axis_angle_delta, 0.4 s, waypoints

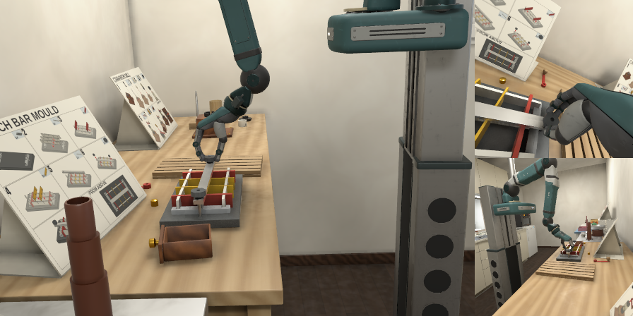R 463 21 81, 6 19 -98, 96 -27 0, 22, tips 11 29 124, 25 64 125, 6 68 125. Base. Camera 183 1248 412, 16 -95 -26, -99 -15 -5

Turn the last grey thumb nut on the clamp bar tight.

position: 0.1 -0.2 0.0; rotation: 0.35 -0.02 -0.94 0.8; gripper: 2.9; thumb: -0.1 -0.4 0.0; index: 0.0 0.4 0.0; middle: 0.0 0.4 0.0
base: 0.0 0.0 0.0
